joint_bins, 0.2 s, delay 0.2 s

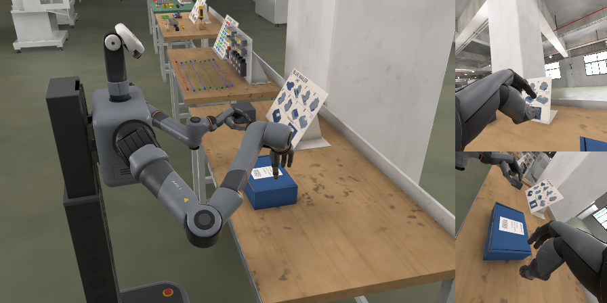R joints 26 57 -13 124 78 -74 -7, 530 -168 194, 5 8 -100, 56 83 9, 52, tips 17 13 123, 27 81 125, 6 81 125, -16 81 121. L joints 9 65 -45 130 -44 -71 129, 545 217 197, 84 -11 -54, -50 -54 -68, 9, tips 17 -28 124, 25 -64 125, 6 -44 75, -13 -40 67. Torso joints 623. Base. Camera 18 -1294 907, 25 85 -46, 96 -29 -1

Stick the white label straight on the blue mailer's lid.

done
